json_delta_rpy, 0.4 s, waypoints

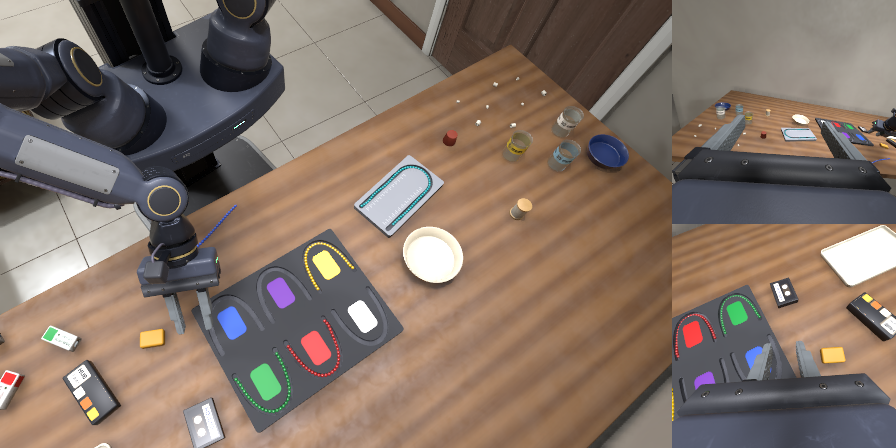R 527 -261 68, 56 -32 -76, -51 -86 -1, 33. L 206 404 278, 98 -18 -7, -17 -98 11, 110. Camera 777 -225 775, -30 33 -89, 65 75 6

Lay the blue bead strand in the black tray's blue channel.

{"right": {"position": {"x": -107.3, "y": 1.0, "z": -14.1}, "rotation": {"roll": 0.4, "pitch": 1.6, "yaw": -28.8}}, "left": {"position": {"x": 0.0, "y": 0.3, "z": -0.1}}}
